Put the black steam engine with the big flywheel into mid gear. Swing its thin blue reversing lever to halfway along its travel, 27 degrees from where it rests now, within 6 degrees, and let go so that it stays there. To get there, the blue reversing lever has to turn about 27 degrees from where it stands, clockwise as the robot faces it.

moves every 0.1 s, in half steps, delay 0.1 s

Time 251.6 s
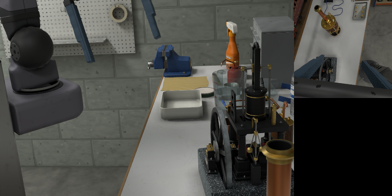C519 R485545454525591467405529507128e412480530

hold
R504502504
R513504510500498500490
R527508521501496499500
R543514536500494497478
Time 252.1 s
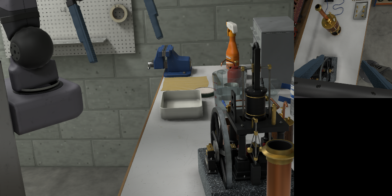C519 R488546457526591468405530506124e412480530

R557520553501492496500
R567526569501490496489
R569528576501490496500
R567530580503490494488
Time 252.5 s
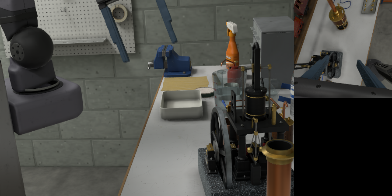C519 R502551470530590469405532500095e412479526

R561532580503490494500
R559534583503490494489
R557538584506492494500
R554542584506492494488
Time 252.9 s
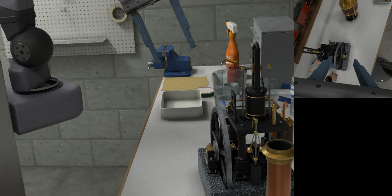C519 R515558488536590473407535494072e417479522

R554546582504494493500
R553550577504496493500
R549556567504498496500
R547560555504502496500
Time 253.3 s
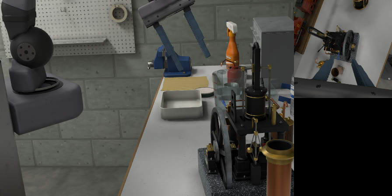C519 R526569504540589476408539493060e427479521

R540558536504504496500
R530550518504506496500
R520538505503506494500
R513524498501506496500
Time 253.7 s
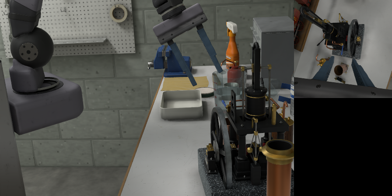C519 R534580509541588476409542498060e438480522

R506512497
hold
hold
R500500500
hold
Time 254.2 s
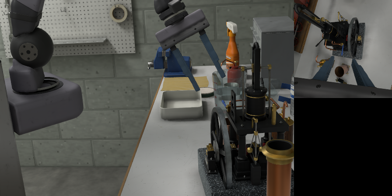C519 R534582509542588476410543499060e440481522

R501502499500500500460
R508508491500500500460
R515518484501500501462
R524532481
R527542481
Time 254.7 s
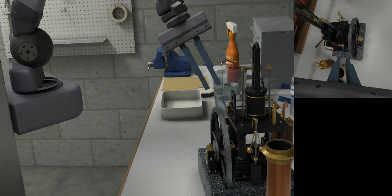C519 R537584506541588477409542499018e445482521

R523542486
R518534490
R510524493
R507516496
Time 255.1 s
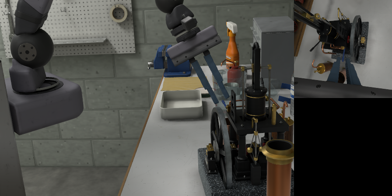C519 R541593503541588477409542499018e452485521

hold
hold
hold
R500500500500500500482
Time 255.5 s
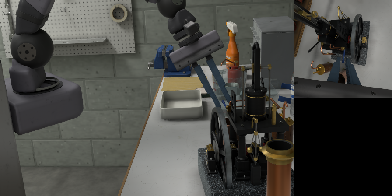C519 R542594503541588477409542499018e453485521

R500500500
hold
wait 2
R500498500503502500500
R500498500506502500500
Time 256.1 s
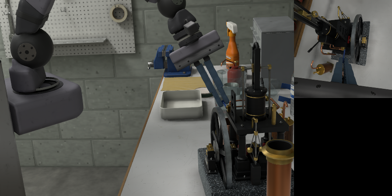C519 R542594503541588477409542499005e453485520

R499496501513502501500
R499494501518502501500
R499492501524502501500
R499490501525502500500
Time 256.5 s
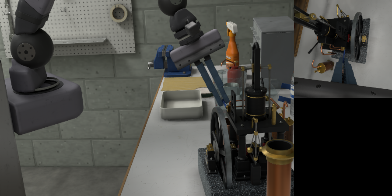C519 R542593503540591487409541503005e451485518

R499490501527504501500
R499490501527504501500
R499490501527504501500
R497490503525504500500
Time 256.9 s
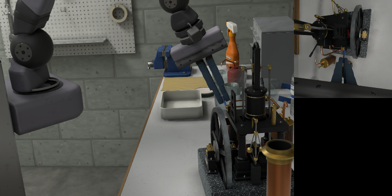C519 R542591503540591506409540511005e451485513

R497490503524504501500
R499490504521502501500
R499492504514502503500
R499494504507502501500
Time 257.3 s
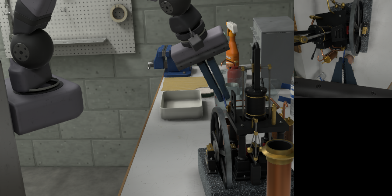C519 R542589503540589521409537518005e453486510

hold
R499496504503504500519
hold
hold
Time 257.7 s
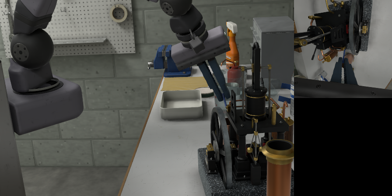C519 R542589504541589522409537520024e452486510

hold
hold
hold
R499498501
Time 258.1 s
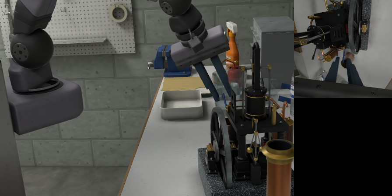C519 R542589503541589522409537520024e452486510

R494490497
R490478493
R483462489
R476448487500500500521
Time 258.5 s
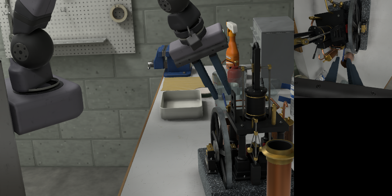C519 R540584502541589522409537520024e449484511

R473440485
R473438485500500500539
R476446485
R480456489501500501530
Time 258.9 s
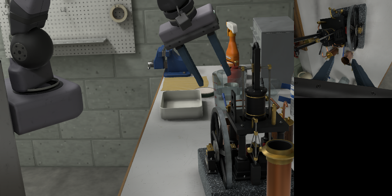C519 R534571499541588522409537520081e440481513

R486468492
R493480496
hold
R499500499
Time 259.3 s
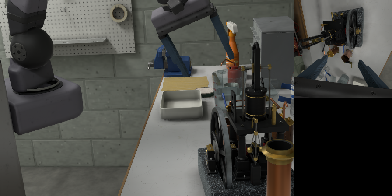C519 R532566498541589523409536520105e438481513

hold
R500500500
hold
hold
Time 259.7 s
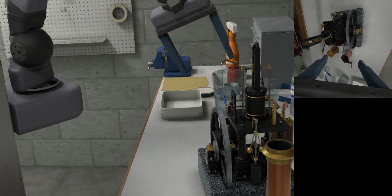C519 R532567498540589523409536520105e438481513

hold
hold
hold
hold
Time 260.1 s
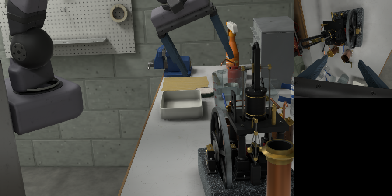C519 R532567498540589523409536520105e438481513

hold
hold
hold
hold
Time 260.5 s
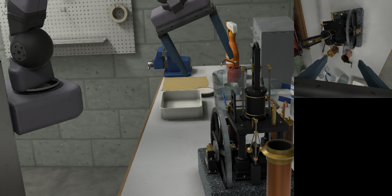C519 R532567498540589523409536520105e438481513

done
